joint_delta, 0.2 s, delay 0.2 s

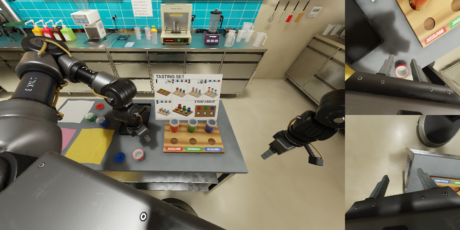R joints 103 43 -115 111 -72 3 117, 484 -311 142, 0 0 -100, -63 77 0, 76. L joints 101 46 -119 141 -65 -20 151, 380 268 123, 15 -9 -98, -47 -88 1, 45. Torso joints 840. Base. Head 20 49. Camera 124 26 653, 62 23 -75, 34 -94 0

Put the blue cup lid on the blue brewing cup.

R502499496500503500500500 L619501253533683434408497 B500500500
